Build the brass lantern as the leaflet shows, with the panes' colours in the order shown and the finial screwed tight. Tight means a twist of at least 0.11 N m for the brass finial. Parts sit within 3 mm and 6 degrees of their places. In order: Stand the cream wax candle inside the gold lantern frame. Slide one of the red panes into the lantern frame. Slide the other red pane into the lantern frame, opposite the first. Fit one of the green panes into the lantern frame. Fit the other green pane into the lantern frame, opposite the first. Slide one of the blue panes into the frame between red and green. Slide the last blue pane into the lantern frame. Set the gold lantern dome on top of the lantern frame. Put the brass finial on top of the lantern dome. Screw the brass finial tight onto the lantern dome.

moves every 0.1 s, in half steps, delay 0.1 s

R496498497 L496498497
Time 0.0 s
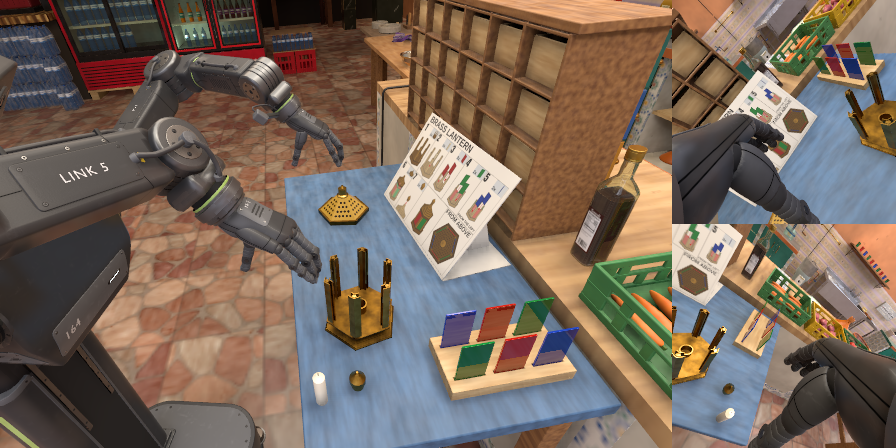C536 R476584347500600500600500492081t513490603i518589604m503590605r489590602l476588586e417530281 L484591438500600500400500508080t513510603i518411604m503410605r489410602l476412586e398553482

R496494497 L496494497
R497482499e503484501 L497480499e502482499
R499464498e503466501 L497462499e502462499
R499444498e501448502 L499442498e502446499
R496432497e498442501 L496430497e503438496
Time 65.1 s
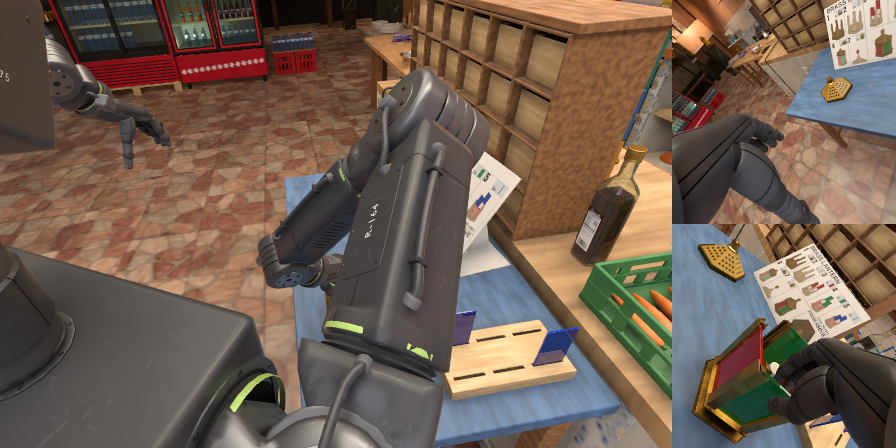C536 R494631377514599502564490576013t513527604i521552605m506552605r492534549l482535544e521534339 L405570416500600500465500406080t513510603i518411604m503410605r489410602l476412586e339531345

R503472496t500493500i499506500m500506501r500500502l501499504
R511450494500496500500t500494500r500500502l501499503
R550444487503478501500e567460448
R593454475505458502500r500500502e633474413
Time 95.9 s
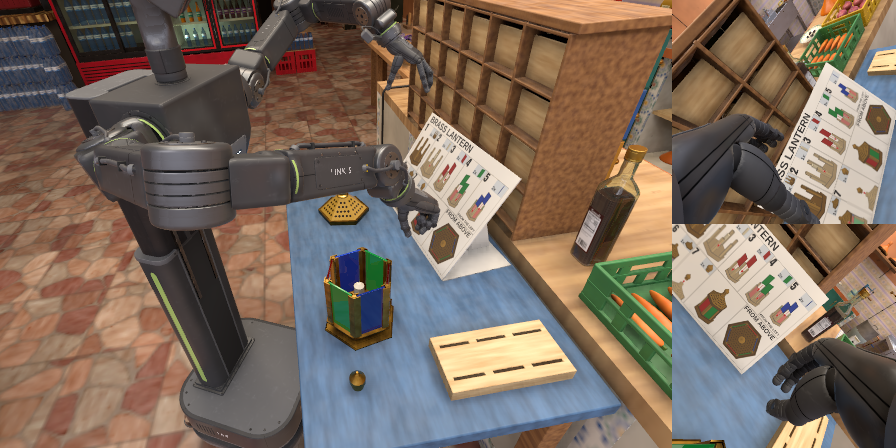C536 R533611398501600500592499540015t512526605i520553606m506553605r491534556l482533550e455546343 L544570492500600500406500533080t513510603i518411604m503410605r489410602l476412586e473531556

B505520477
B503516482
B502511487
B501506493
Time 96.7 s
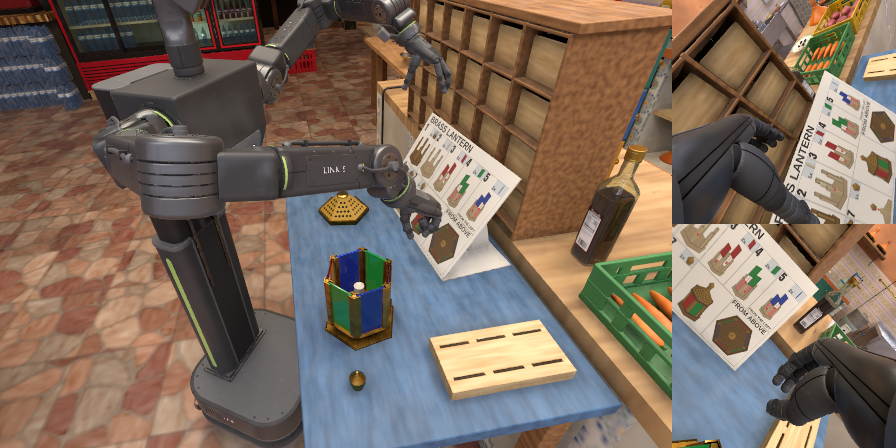C536 R534611396501600500594499533015t512526605i520553606m506553605r491534556l482533550e453546347 L551570489500600500408500539080t513510603i518411604m503410605r489410602l476412586e484531558

hold
R488504525500494500500t500495500i500504500m500504500
R477510553500486500500t500490500i500510500m500510500
R462520593500476500500t500489500i500510500m500510500
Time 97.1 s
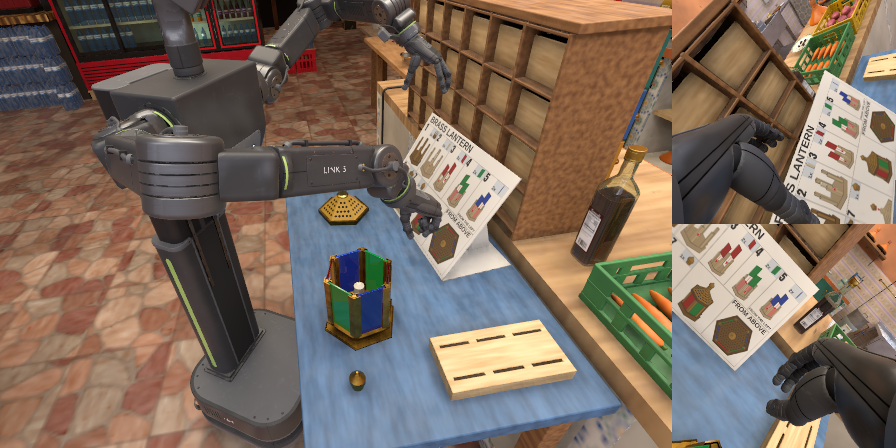C536 R534611398501600500594499535020t512523605i520556606m506556605r491534556l482533550e453546347 L552570489500600500408500539080t513510603i518411604m503410605r489410602l476412586e484531558

R451528624500470500500
R444532646500464500500e547506545
R440534655500462500500e555510557
R438536658500460500500e560516565
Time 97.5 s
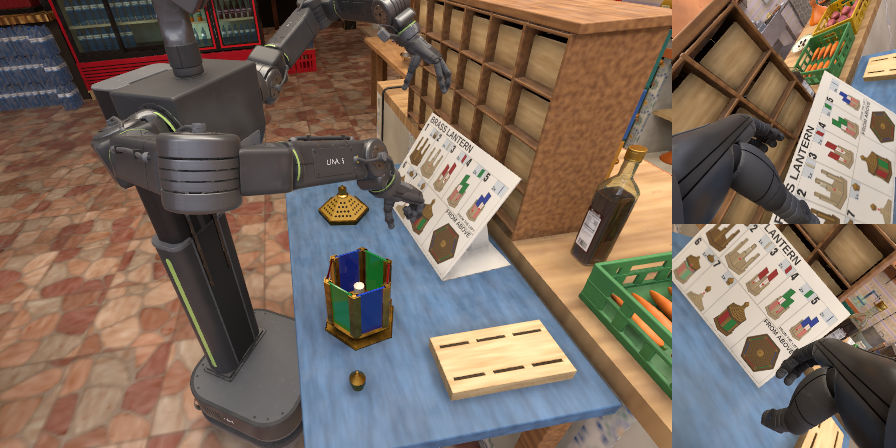C536 R526616418501600500587500550037t512514605i520564606m506564605r491534556l482533550e460547354 L551570489500600500408500539080t513510603i518411604m503410605r489410602l476412586e484531558

R436536659503460501500e561524572
R435536658503460501500e561528579
R437536657503460501500e559530589
R438536658500460500500e558532599
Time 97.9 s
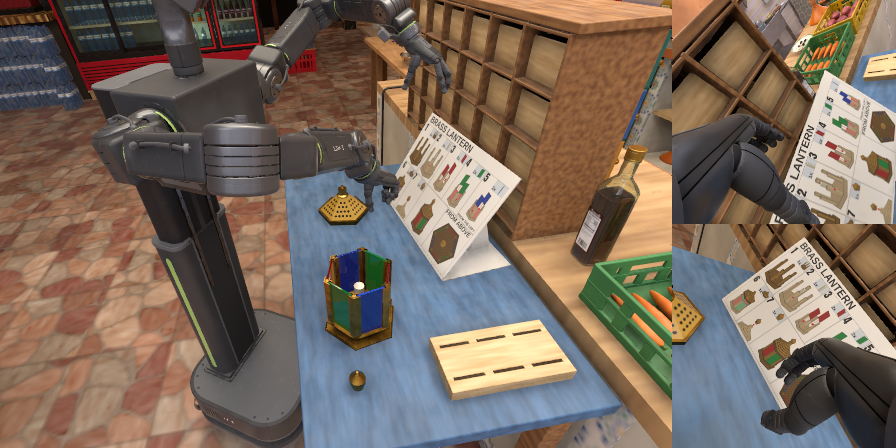C536 R516622444500600500573500568038t512514605i520564606m506564605r491534556l482533550e470551366 L552570489500600500408500539080t513510603i518411604m503410605r489410602l476412586e484531558

R438534658500460500500
R438536658500460500500e546572602
R438536658502460499500e535608599
R438534656502462499500e523640601
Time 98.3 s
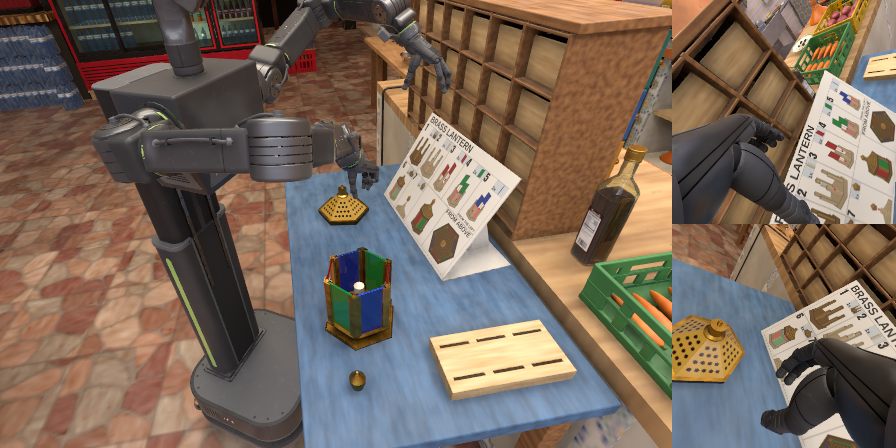C536 R507628470500600499556501583038t512514605i520564606m506564605r491534556l482533550e478561384 L552570489500600500408500539080t513510603i518411604m503410605r489410602l476412586e484530558

R443534647502464499500e508644603
R454540613502472499500e495628587
R468544576502480499500e487600559
R481534537e487566530
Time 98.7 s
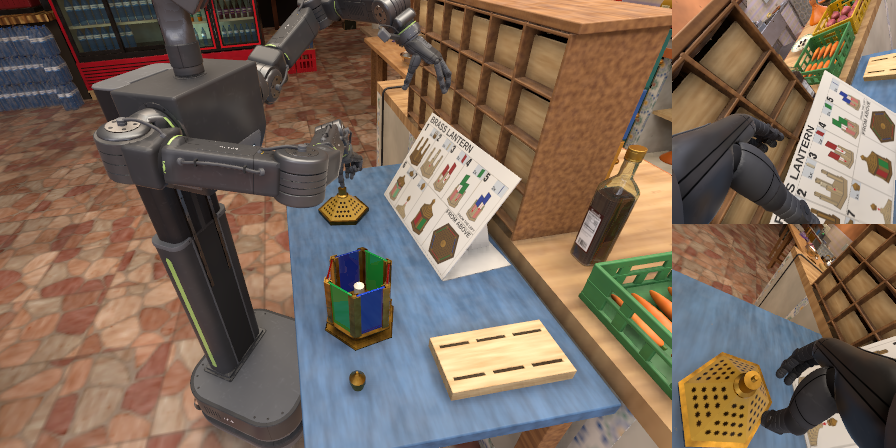C536 R498634492500600499539501592038t512514605i520564606m506564605r491534556l482533550e479581398 L552570489500600500408500539080t513510603i518411604m503410605r489410602l476412586e484530558

R491520514
hold
hold
hold
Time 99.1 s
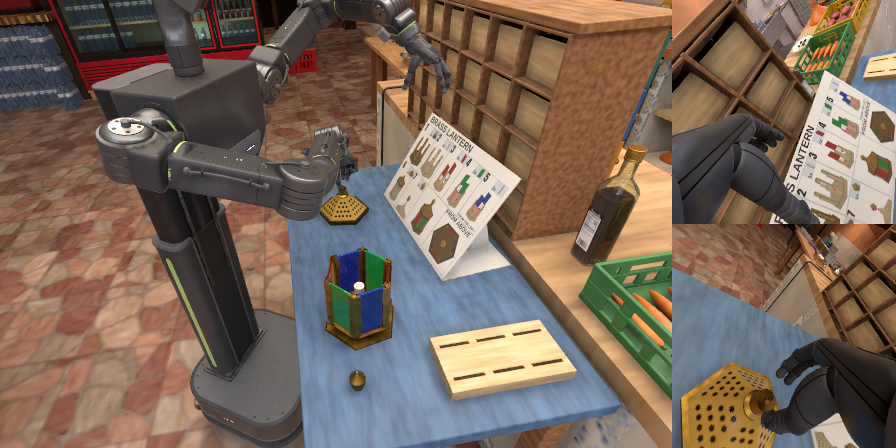C536 R497638495500600500536500593038t512514605i520564606m506564605r491534556l482533550e478586400 L552570489500600500408500539080t513510603i518411604m503410605r489410602l476412586e484530558

hold
R496512497t501503500i500499500e493522499
R495526496t501508499i500496500m500497500r500500499l500500499e487542500
R495538496t500504500i500497500m500498500r501500500l500499500e478560501
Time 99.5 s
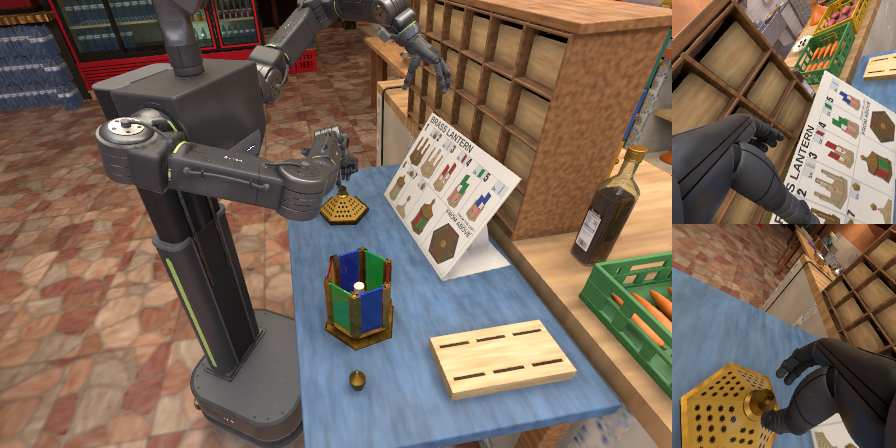C536 R497639496500600500536500593036t512515605i520564606m506564605r491534556l482533550e477588400 L552570489500600500408500539080t513510603i518411604m503410605r489410602l476412586e484531558

R495538496t500503500l500499500e476560502
R496528497t500499500i500499500m500498500l500500501e481544503
Rr499500500
Rr499500500
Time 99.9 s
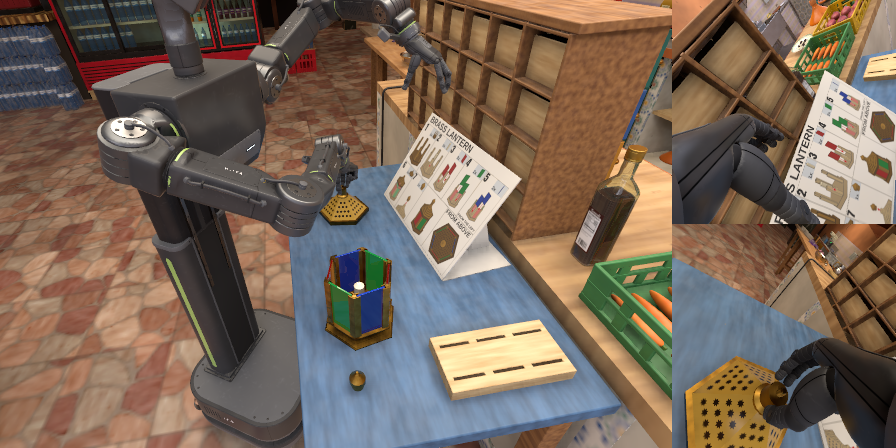C536 R496645495500600500536500593030t513519605i520561606m506561605r492534556l482532550e474596400 L552570489500600500408500539080t513510603i518411604m503410605r489410602l476412586e484531558

hold
hold
R496500497t500505500i500494500m500495500
Re494512501
Rt500505500i500494500m500495500
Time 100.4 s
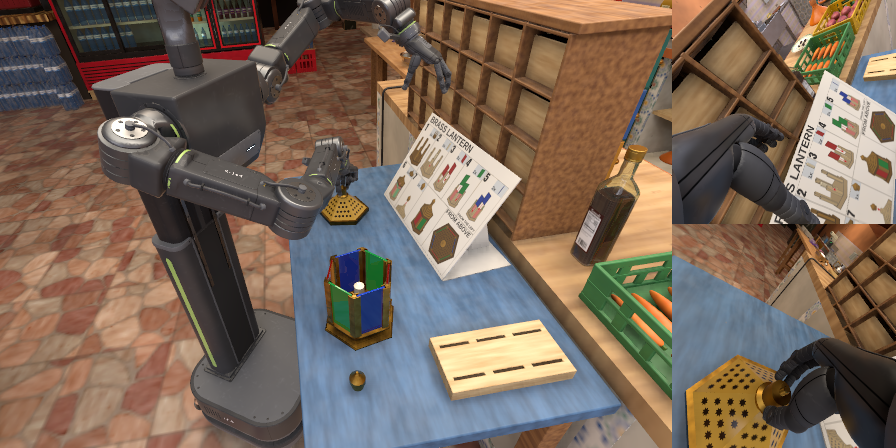C536 R496645495500600500536500593025t513521605i520557606m506558605r491533556l482533550e473597400 L552570489500600500408500539080t513510603i518411604m503410605r489410602l476412586e484531558

R497500499t500506499i500496499m500498499l500500499
Rt502519494i499490497m499492497r500500498l500500498
R497496499t503530487i498485494m499487494l501500498
R497476499r500500497l501500498e498504501
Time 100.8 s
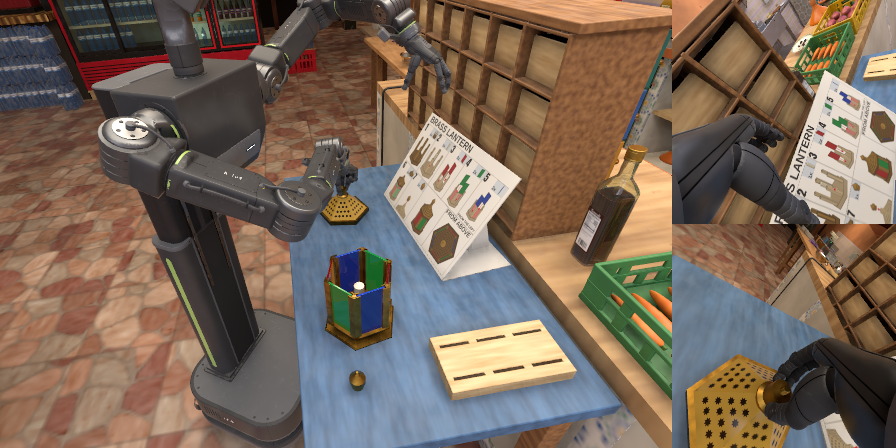C536 R496645495500600500536500593019t513523604i520555606m505555605r491533554l482533549e473598400 L552570489500600500408500539080t513510603i518411604m503410605r489410602l476412586e484530558

R497450499t503528488i498484494m500487494l501500498
R498416492t503526489r500500498l501500498
R498390483t503524490i497485495m499488495r500500498l500500498e523446483
R500378466500498500500t503521492i497487496m499490496r500500498l500500498e525430466
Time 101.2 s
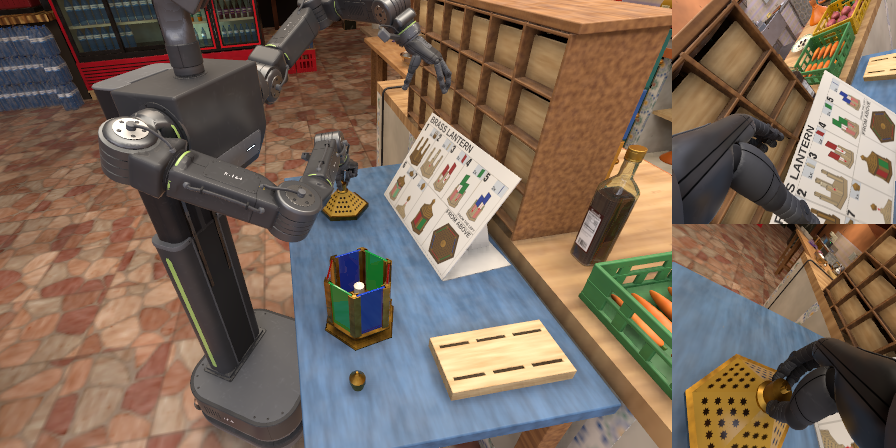C536 R496637495500600500536500593018t512524604i521555605m506555605r492533552l483533547e474595399 L552570489500600500408500539080t513510603i518411604m503410605r489410602l476412586e484531558

R501378447500494500500t503518494i497489497m499491497r500500498l500500498e525412450
R503390426500492500500t502516495i498490497m500492497r500500498e519398426
R504404407500490500500t502514496m500493498r500501498l500501498e509388407
R504424389500488500500t501513496m500494498e492402393
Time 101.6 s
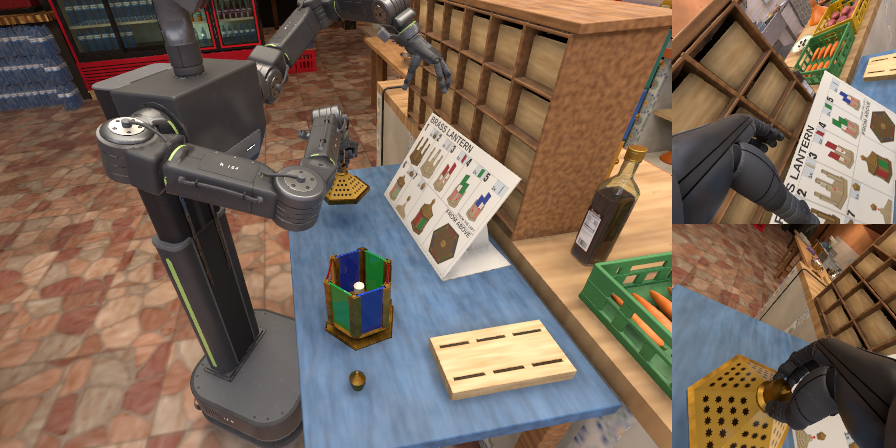C536 R497619486501600500533500594019t513524604i520556606m505555605r492533549l482533545e478580388 L552570489500600500408500539080t513510603i518411604m503410605r489410602l476412586e484531558

R506442376498488501500i499491497r500501499e476432388
R507460369499486503500t501515496r500501499l500501499e462468391
R508472366499486503500t501518495i498489497m500493497e453490396
R507480365501486502500t502520493i498488496m500491496r500501499e444496396
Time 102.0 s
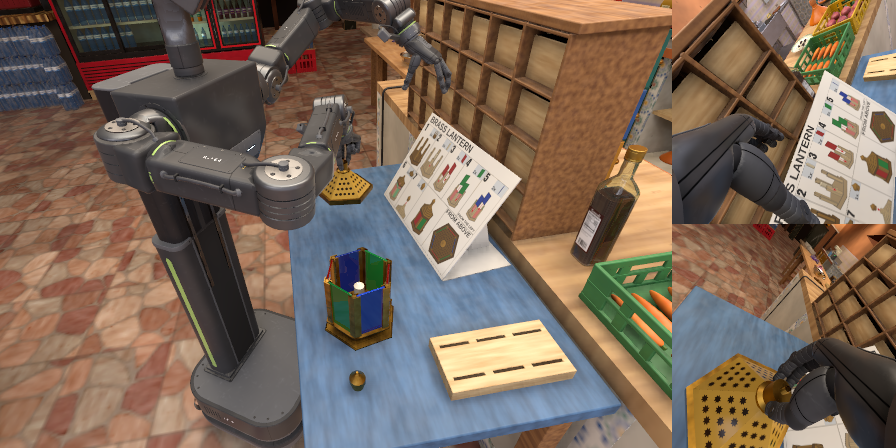C536 R499610466500600500527500596019t513523604i520555605m505555605r492535548l482534543e473572370 L552570489500600500408500539080t513510603i518411604m503410605r489410602l476412586e484530558

R507484365500486500500
R508484364498486501500t502519494m500492497r500501499
R508484362498486501500i498489497
R508484362498486501500
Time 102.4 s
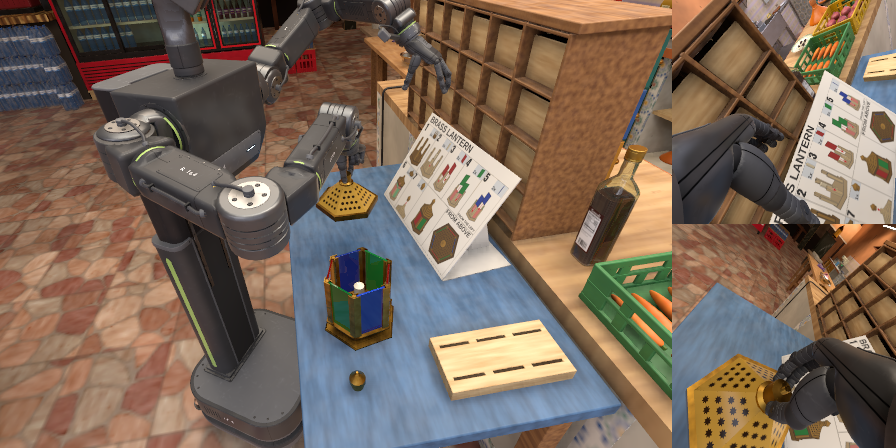C536 R500607445500600500519499598019t513523604i520555605m505555605r492536547l482535543e462572354 L552570489500600500408500539080t513510603i518411604m503410605r489410602l476412586e484531558

R508486362500486500500
R508484362500486500500t502517495m500493498
R508486362498486501500t502516495i499490497e437486446
R506486363498486501500t502515496m500494498e442460452
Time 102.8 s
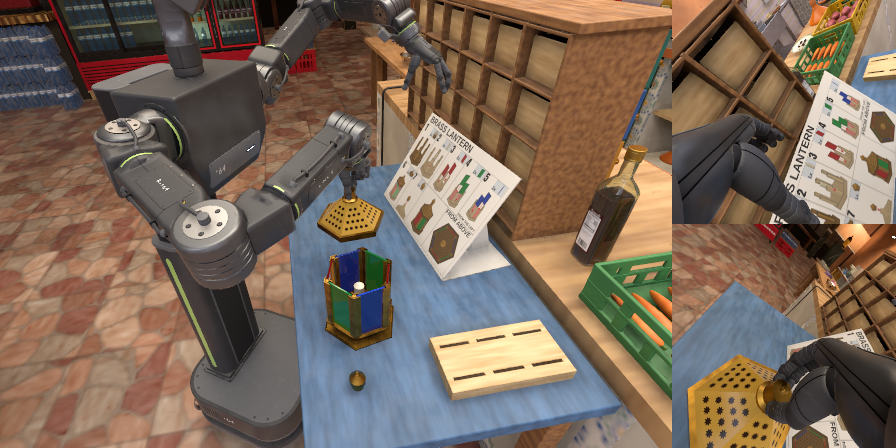C536 R502605423501600501511499599019t513523604i519555606m505555605r492536547l482535543e451573344 L552570489500600500408500539080t513510603i518411604m503410605r489410602l476412586e484531558

R507484365498484501500t501514496i499491497e448440458
R507484365498486501500t501513497m500495498e451436463
R508486371500486500500t501512497i499492498e459438474 Le503492496
R506500397500490500500m500496498e471452484
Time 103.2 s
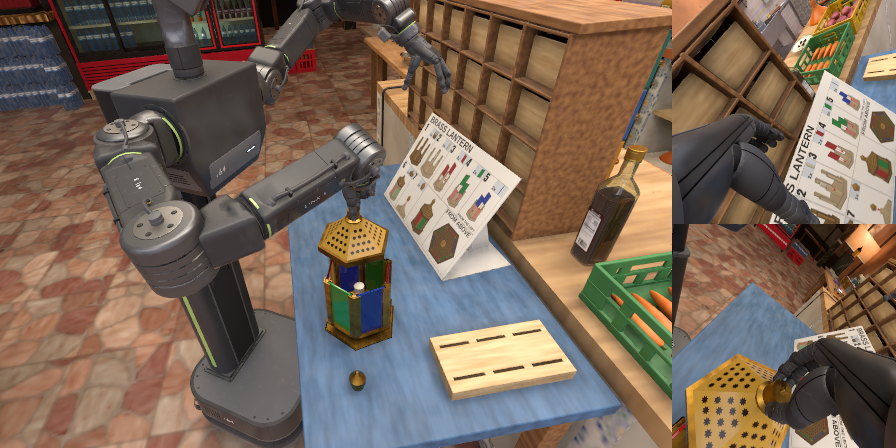C536 R504603401500600500503500600019t512523605i520555605m505555605r492536547l482535543e443564337 L552570489500600500408500539080t513510603i518411604m503410605r489410602l476412586e484531558

R504516427i499493498e481476490
R502516461t501512497
Rt501511497
hold
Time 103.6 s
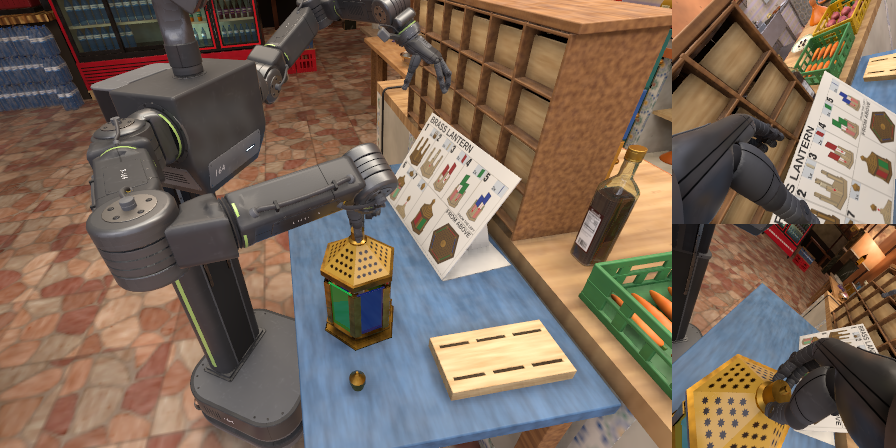C536 R505605389500600501499499600020t512523605i520555606m505555605r492536547l482535543e440561336 L552570489500600500408500539080t513510603i518411604m503410605r489410602l476412586e484530558

Rt501512497
Rt501514496i498492498
Rm500495498
Rt502515495
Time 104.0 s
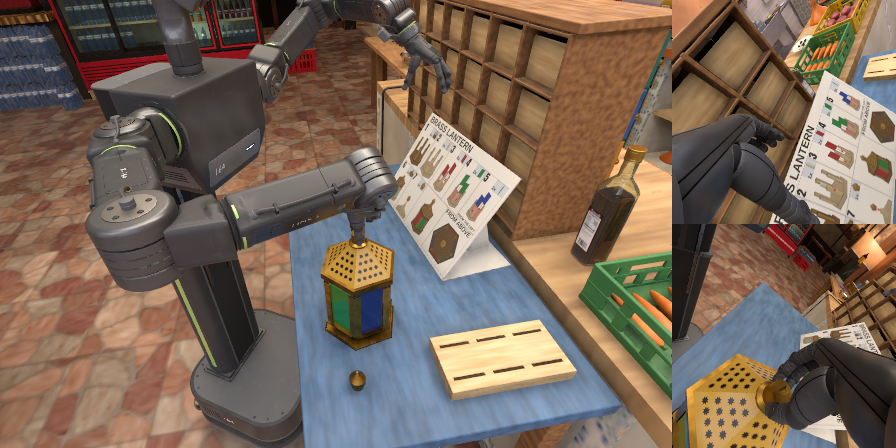C536 R505605389500600500500500600020t512523605i520555606m505555605r492536547l482535543e440561336 L552570489500600500408500539080t513510603i518411604m503410605r489410602l476412586e484530558

Ri499491497
Rt502514496
Rt502516495i499489496m500493497
Rt502519494i498488496m500492497
